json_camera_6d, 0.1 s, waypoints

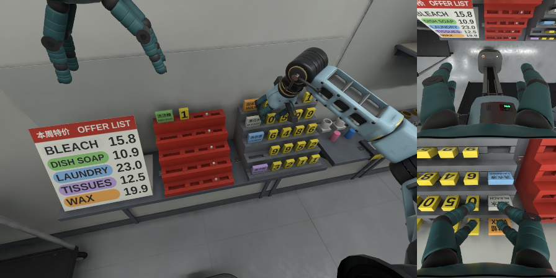R 206 -93 628, -8 32 94, -98 15 -13, 35, tips 19 -26 131, 19 26 131, -19 27 131, -19 -26 132. L -140 -113 274, 0 66 75, 98 -15 13, 112, tips 19 66 131, 19 -66 131, -19 -66 131, -19 66 131. Base. Head -11 49. Camera 1451, 0 -66 -75
{"right": {"position": [0.206, -0.093, 0.628], "rotation": [0.185, 0.936, -0.300, -0.980, 0.151, -0.133], "gripper": 0.035, "thumb": [0.019, -0.026, 0.131], "index": [0.019, 0.026, 0.131], "middle": [-0.019, 0.027, 0.131], "ring": [-0.019, -0.026, 0.132]}, "left": {"position": [-0.140, -0.113, 0.274], "rotation": [-0.201, -0.737, 0.646, 0.980, -0.152, 0.132], "gripper": 0.112, "thumb": [0.019, 0.066, 0.131], "index": [0.019, -0.066, 0.131], "middle": [-0.019, -0.066, 0.131], "ring": [-0.019, 0.066, 0.131]}, "base": [0.000, 0.000, 0.000], "head": [-0.201, 0.849]}

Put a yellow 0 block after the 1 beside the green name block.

{"right": {"position": [0.241, -0.081, 0.657], "rotation": [0.178, 0.935, -0.308, -0.982, 0.145, -0.124], "gripper": 0.036, "thumb": [0.019, -0.026, 0.131], "index": [0.019, 0.026, 0.131], "middle": [-0.019, 0.026, 0.131], "ring": [-0.019, -0.026, 0.132]}, "left": {"position": [-0.141, -0.113, 0.274], "rotation": [-0.201, -0.737, 0.645, 0.980, -0.152, 0.132], "gripper": 0.112, "thumb": [0.019, 0.066, 0.131], "index": [0.019, -0.066, 0.131], "middle": [-0.019, -0.066, 0.131], "ring": [-0.019, 0.066, 0.131]}, "base": [0.000, 0.000, 0.000], "head": [-0.200, 0.847]}
